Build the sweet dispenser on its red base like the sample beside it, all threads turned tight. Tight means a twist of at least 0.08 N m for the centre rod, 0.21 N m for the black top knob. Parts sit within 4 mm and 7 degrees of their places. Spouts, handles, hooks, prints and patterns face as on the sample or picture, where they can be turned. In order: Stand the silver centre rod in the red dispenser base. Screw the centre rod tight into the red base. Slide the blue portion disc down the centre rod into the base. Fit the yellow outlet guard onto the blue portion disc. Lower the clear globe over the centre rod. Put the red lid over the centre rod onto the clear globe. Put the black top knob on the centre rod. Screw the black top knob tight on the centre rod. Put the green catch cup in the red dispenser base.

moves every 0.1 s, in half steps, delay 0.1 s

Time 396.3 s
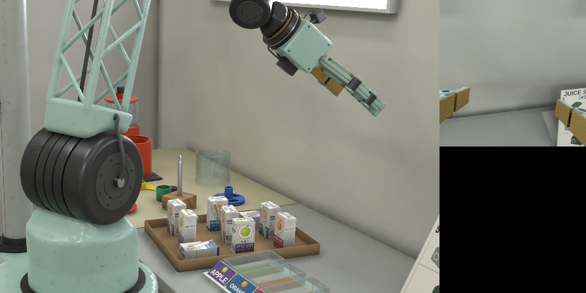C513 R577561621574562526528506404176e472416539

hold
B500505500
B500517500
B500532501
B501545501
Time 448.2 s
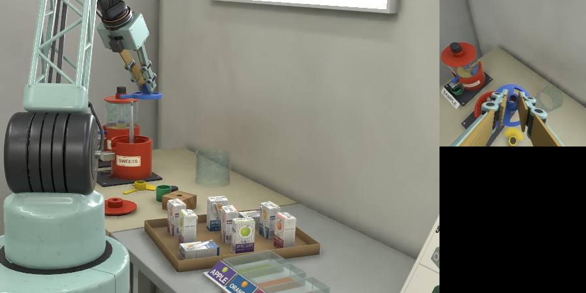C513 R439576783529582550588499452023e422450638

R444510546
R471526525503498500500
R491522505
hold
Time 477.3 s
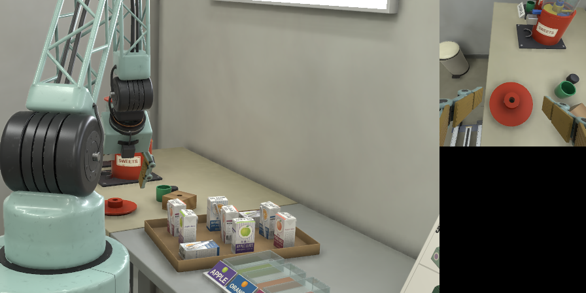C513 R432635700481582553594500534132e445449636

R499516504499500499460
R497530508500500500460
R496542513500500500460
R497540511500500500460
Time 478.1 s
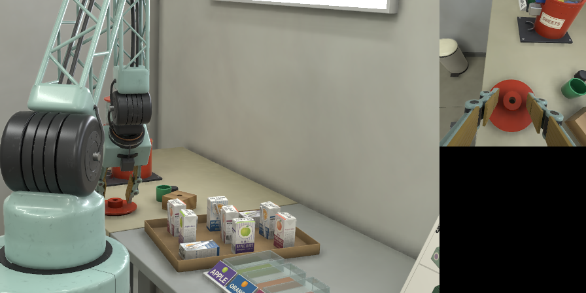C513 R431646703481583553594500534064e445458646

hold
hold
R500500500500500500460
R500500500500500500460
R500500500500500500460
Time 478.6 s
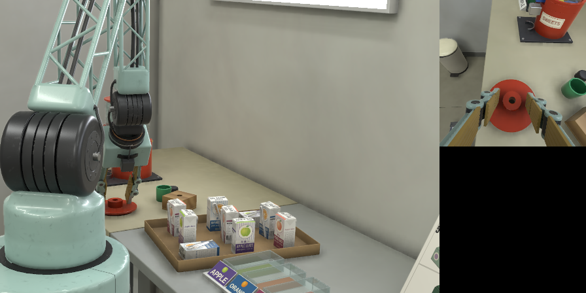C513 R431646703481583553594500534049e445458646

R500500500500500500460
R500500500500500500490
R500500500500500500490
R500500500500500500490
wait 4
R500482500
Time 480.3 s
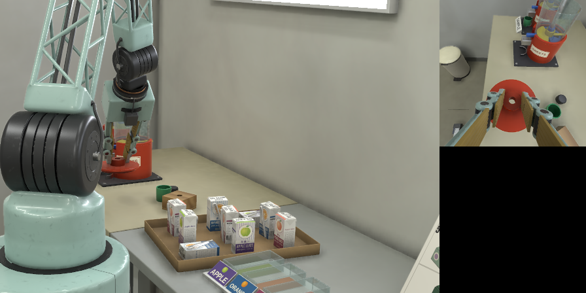C513 R431615717480584551593500537038e441439622

R499440559504496501500
R500446558501496501500
R502448559501496501500
R503448564501496501500
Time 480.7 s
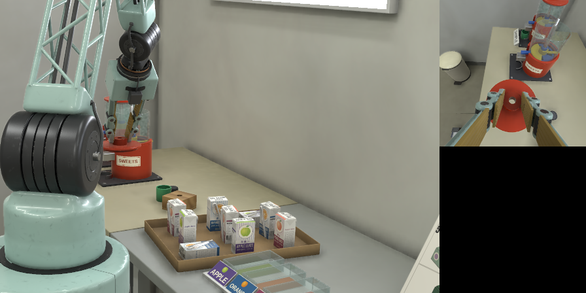C513 R431604729478583551592500540038e441437619

R501446568503496500500
R501444576503496500500
R500440586503494500500
R501440593503494500500
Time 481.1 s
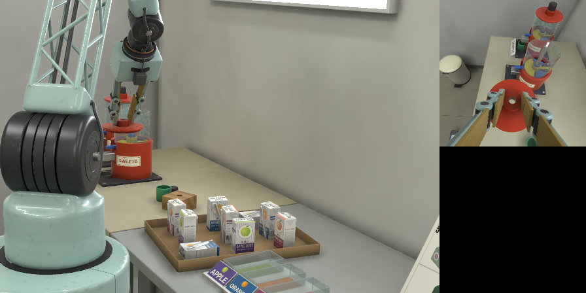C513 R431593744476584549590501543038e441438621

R501440596503494500500
R501442599504496501500
R499444600504496501500
R499450603506496500500
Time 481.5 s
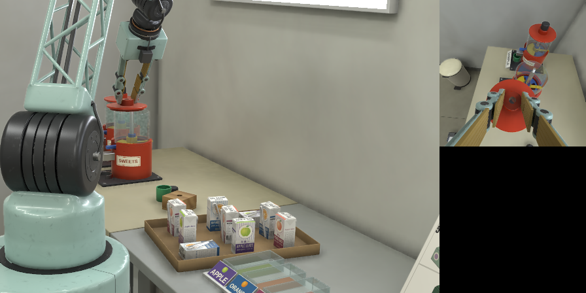C513 R432581764474584547588501547038e441443628

R499456606506496500500
R499476603
R499498598506498503500
R499516568
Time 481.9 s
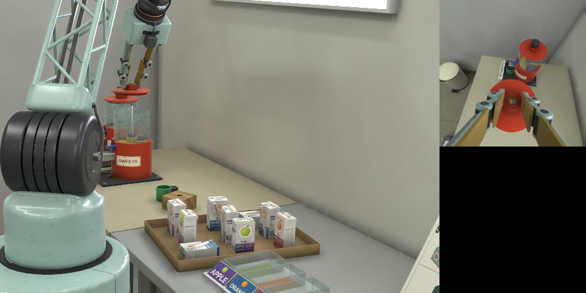C513 R432576785473585546587501549038e442453640

R499526534
R498520507
hold
hold
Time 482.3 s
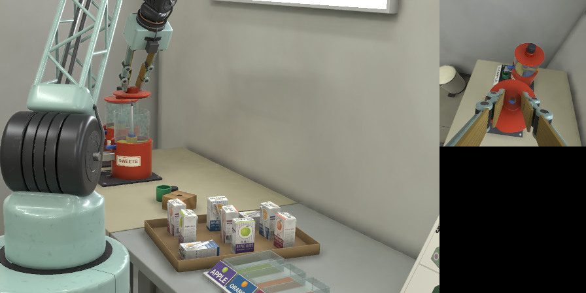C513 R432580789472583549587500549038e443456644

hold
R499508499
R499518499
R499526499
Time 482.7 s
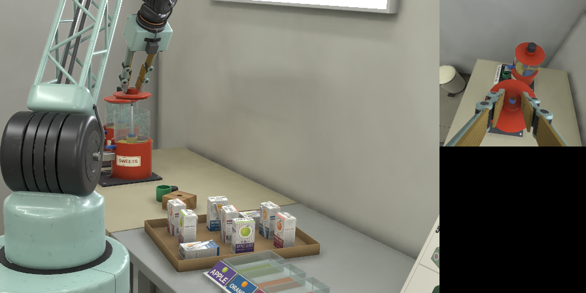C513 R432581789472583548587500549038e443457644

R500532500
R501530499
R501528499
R500520497
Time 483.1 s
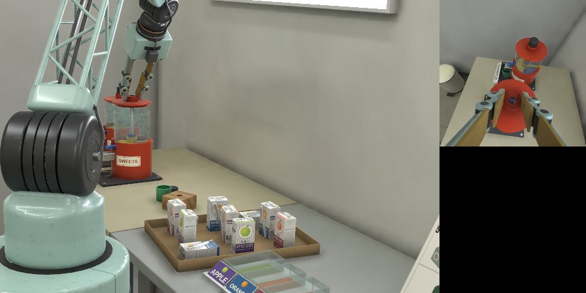C513 R432587789472583548587501549038e443459646

R500518500
R500518500
R500518500
R500516500
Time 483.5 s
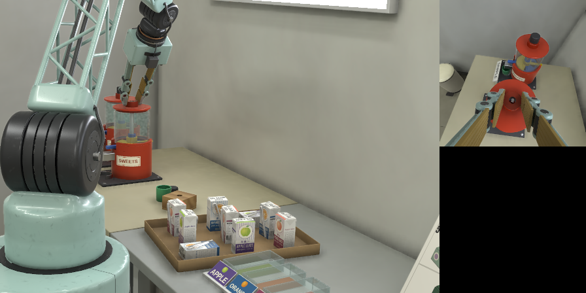C513 R432591789472583548587501549038e443460648

R500514500
hold
hold
R499500499500500500500
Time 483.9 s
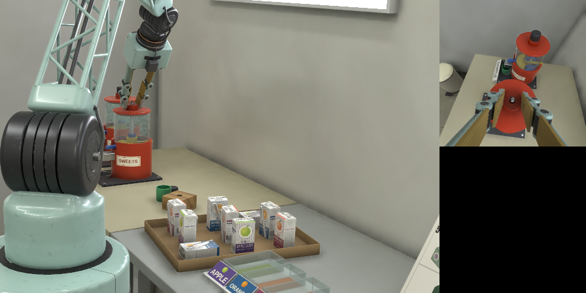C513 R432593789472583548587500549038e443461648

hold
hold
R500500500500500500518
hold
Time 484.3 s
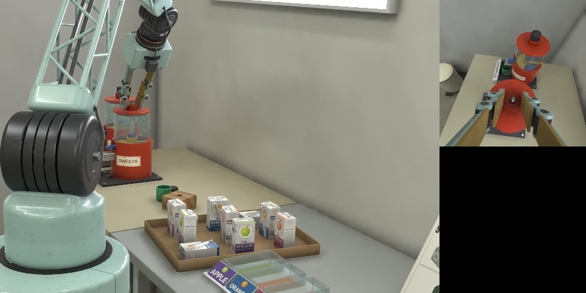C513 R432593789472583549587500549040e443461648

hold
hold
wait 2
R509478486
R519458468500498500500
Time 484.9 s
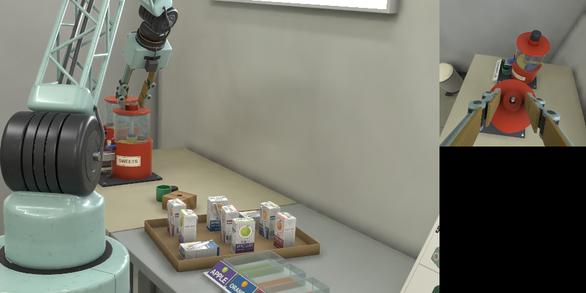C513 R432593789472583549587500549056e443460647

R539460443497486497497
R554490429492470494500
R558522430487452493500
R552530436485440490500
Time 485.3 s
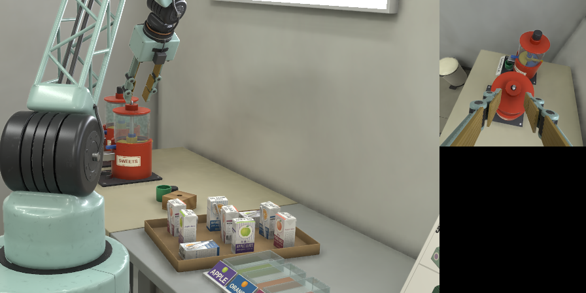C513 R440588777469585543580499560053e450455642

R545536446485434487500
R542540448485434484500
R542540451486434483500
R542542451488434481500
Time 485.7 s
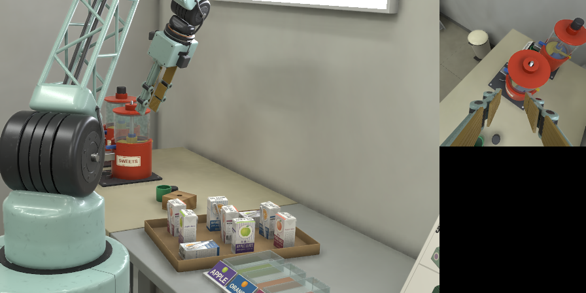C513 R449595766464591520545499589053e457463648

R539544454492434480500
R538548455495434480500
R535550458496434479500
R535554461499434479500
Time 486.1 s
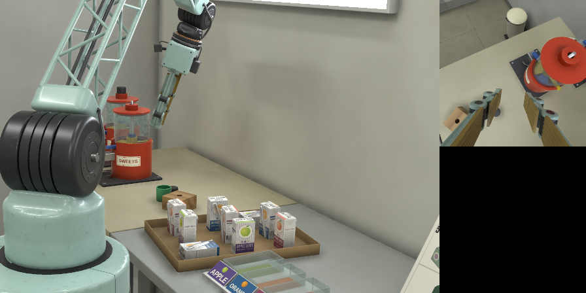C513 R458603756471596501500499600053e458469653

R530558465502434479500
R530560468505434479500
R523564472507434479500
R520568475509434480500
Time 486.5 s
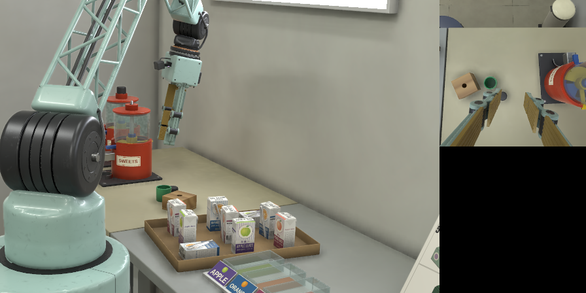C513 R464615749485599494455499589053e455471655

R517578481510436482500
R514586483512440483500
R510584487510458487500
R504572493506476492500
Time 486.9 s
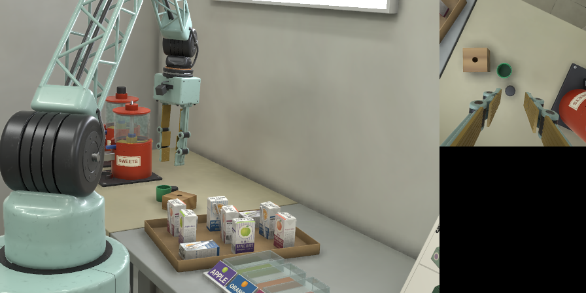C513 R467632745498600498421499562053e453473657

R501544499504490496500
R500516500501496499500
hold
R501500501
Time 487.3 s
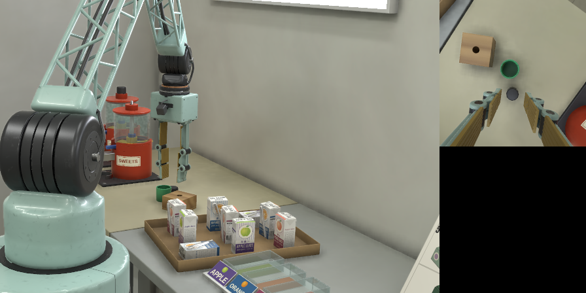C513 R468639745500600500417500556053e452475659

hold
hold
R500514500
R500530500
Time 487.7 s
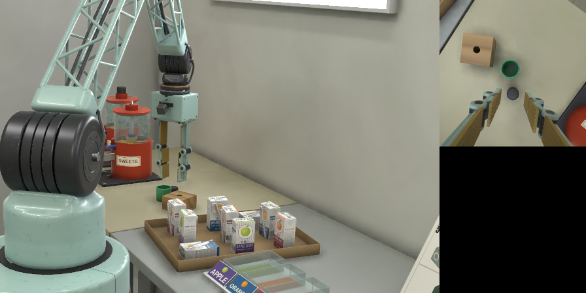C513 R468639745500600500417500556053e453475659

R500544500
R500544500
R500534500
R500522500
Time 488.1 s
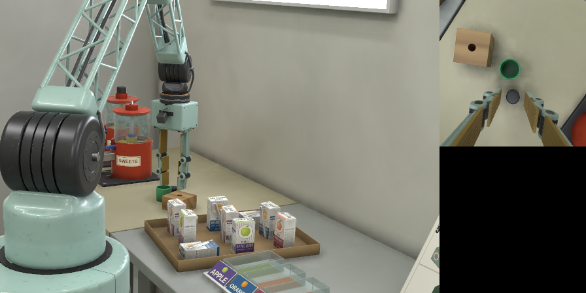C513 R468648745500600499417500556053e453480663

R500510500
hold
hold
hold
R500500500500500500460
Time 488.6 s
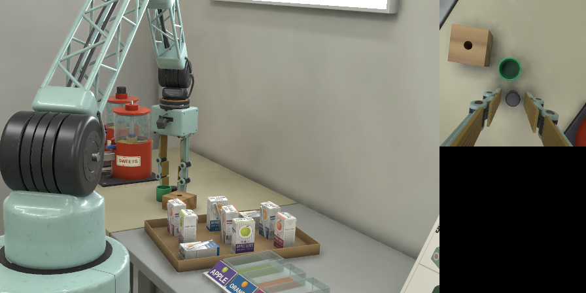C513 R468650745500600500417500556053e453481663

R500500500500500500460
R500500500500500500460
R500500500500500500460
R500500500500500500462
hold
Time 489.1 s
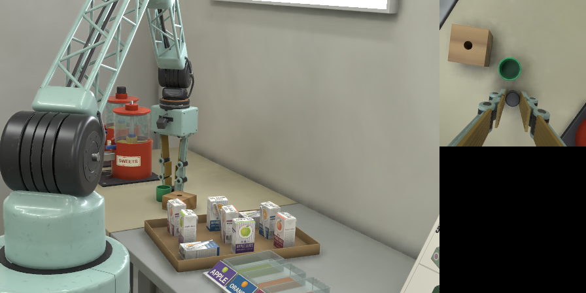C513 R468650745500600500417500556030e453481663

hold
hold
R500482500
R499462501500498500500
R494428506500490500500
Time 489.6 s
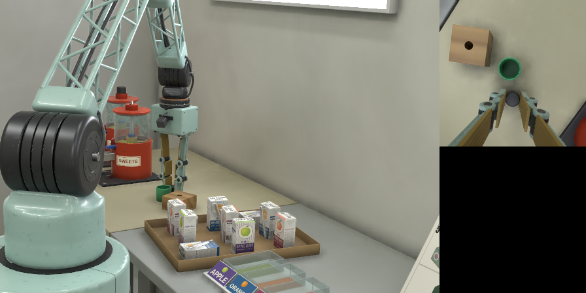C513 R468646745500600500417500556030e453479662

R488408514500480500500
R481398521499464499500
R477402528497452500500
R472410535497446500500
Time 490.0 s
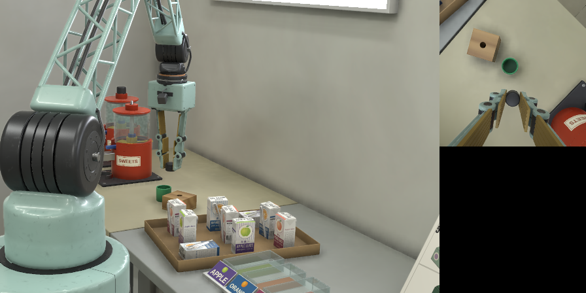C513 R465627749500600500406500535030e449470656

R471416539499446501500
R467422543500446500500
R462426547500446500500
R459428550500444500500
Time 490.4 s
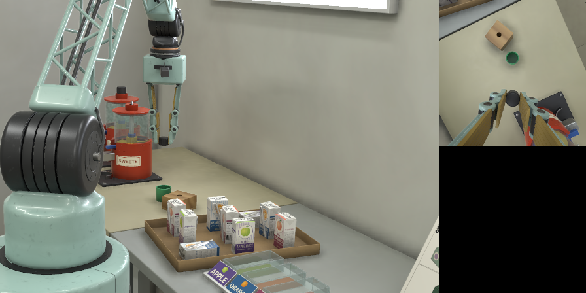C513 R458610757500600500400500497030e445468655

R458430552500444500500
R458434554499444501500
R455434557500444500500
R455438557501446501500
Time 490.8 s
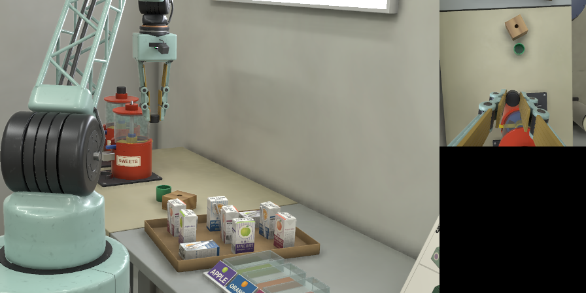C513 R449595768501600499409500458030e440471658

R451438558501444501500
R451442564501444501500
R448450567500448500500
R445468570501458501500
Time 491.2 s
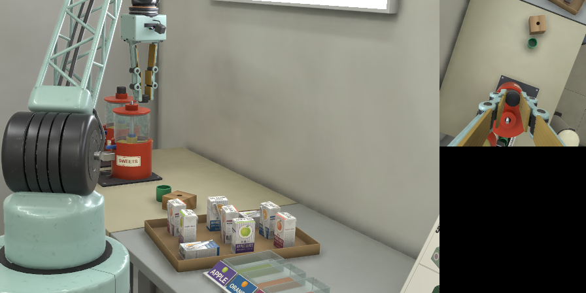C513 R439582780500600499432500427030e434480665

R446492568501468501500
R465518547501482501500
R483530522
R496522507
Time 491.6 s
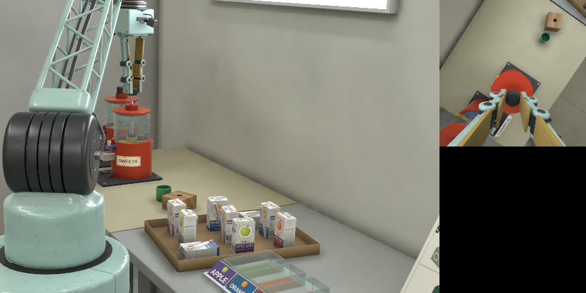C513 R431583790501600498443499418030e430493673

hold
R500502500
hold
R500502500
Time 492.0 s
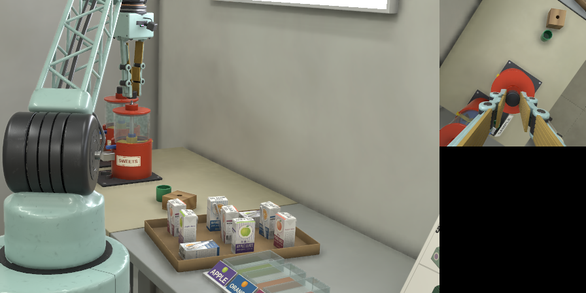C513 R431584790500600500443500418030e430492672

R500504500
R500506500
R500508500
R500510500
